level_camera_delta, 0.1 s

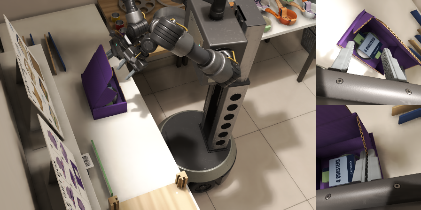R -185 1506 1444, -75 61 -25, -30 2 95, 2. L -73 1402 1265, -56 82 -13, -65 -34 68, 51. Base. Camera 1675, 5 79 61, 100 -6 0

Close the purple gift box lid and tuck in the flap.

R500501500500500499498 L475460514531467490514 B500500500
